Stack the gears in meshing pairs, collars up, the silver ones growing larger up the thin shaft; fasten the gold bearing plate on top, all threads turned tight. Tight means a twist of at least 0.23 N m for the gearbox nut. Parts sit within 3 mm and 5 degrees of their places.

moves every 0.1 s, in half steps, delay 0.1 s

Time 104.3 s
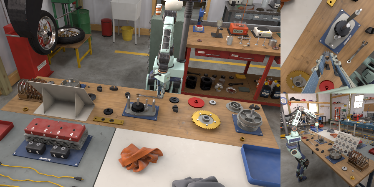C535 R540727577500600500434500575024e552614653

B500473500
B500476501
B500478501
B500480500
B500482500
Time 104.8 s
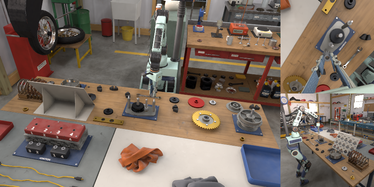C535 R527727579500600500434500575024e539614655

B500485500
B500487500
B500490500
B500492500
B500495500
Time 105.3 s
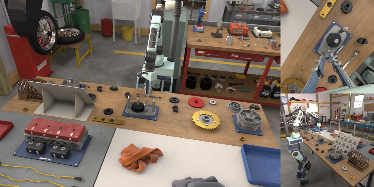C535 R520727580500600500434500575024e533614656

hold
hold
R500500500
R496508502500506500500
R492518505500510500500
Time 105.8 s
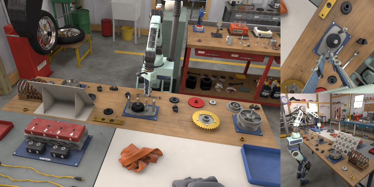C535 R520727580500600500434500575024e532614656

R493524503500508500500
R497522501
R500514500
hold
hold
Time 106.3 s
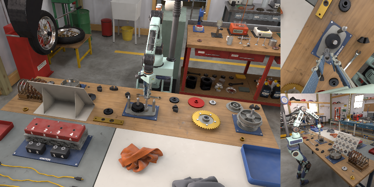C535 R519732581500600500438500578024e532615654

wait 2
R500502500498502499500
R500504500498504499500
R500508500
R502508501
R502508501
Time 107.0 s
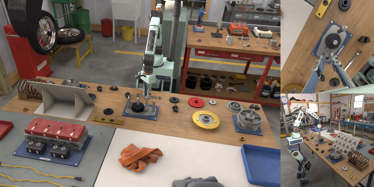C535 R519733580500600500439500580024e532615654

R500508500
R500510500
R500510500
R500508500
R500506500
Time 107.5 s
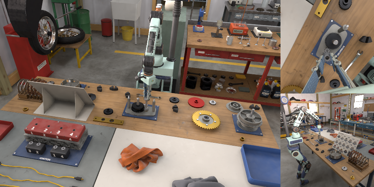C535 R519736581500600500439500580024e532616652

R500506500
hold
hold
hold
R501526498
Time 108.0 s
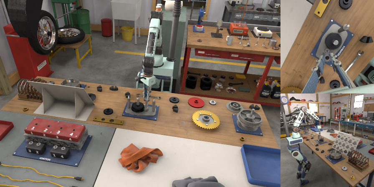C535 R519738581500600500439500580024e531616652

R501554498
R501568498
R500562500
R500542500
R500522500
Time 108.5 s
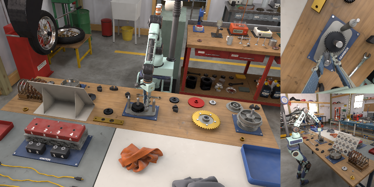C535 R519752581500600500439500580024e530621645

R500516500
R500518500
hold
R500502500
hold
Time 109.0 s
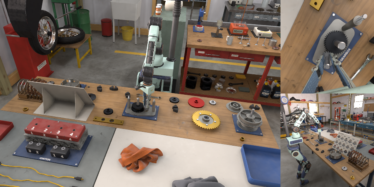C535 R519756581500600500439500580024e530623642

hold
R500500500500500500515
hold
hold
hold
hold
